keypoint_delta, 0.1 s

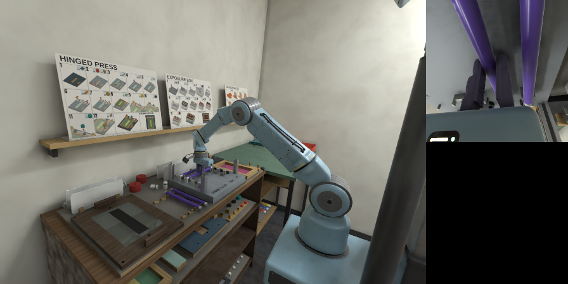R -55 385 973, 0 100 -1, -82 0 57, 14. Base. Camera 1254, 1 21 98, 100 -6 0

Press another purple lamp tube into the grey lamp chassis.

R500504500488500508512500492
